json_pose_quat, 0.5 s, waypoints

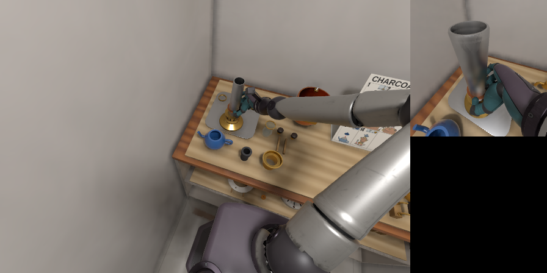R 547 245 123, -13 60 -79, 99 17 -3, 32, tips 16 14 109, 16 78 108, 6 45 64, -10 42 58, -21 41 52. Base. Camera 6 177 765, 48 18 -86, 35 -94 0
{"arm": {"position": [0.547, 0.245, 0.123], "rotation": [0.259, -0.613, -0.719, -0.200], "gripper": 0.032, "thumb": [0.016, 0.014, 0.109], "index": [0.016, 0.078, 0.108], "middle": [0.006, 0.045, 0.064], "ring": [-0.010, 0.042, 0.058], "little": [-0.021, 0.041, 0.052]}, "base": [0.000, 0.000, 0.000]}

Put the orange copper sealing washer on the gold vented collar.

{"arm": {"position": [0.546, 0.245, 0.090], "rotation": [0.257, -0.614, -0.719, -0.199], "gripper": 0.017, "thumb": [0.016, 0.018, 0.109], "index": [0.017, 0.074, 0.107], "middle": [0.007, 0.044, 0.065]}}
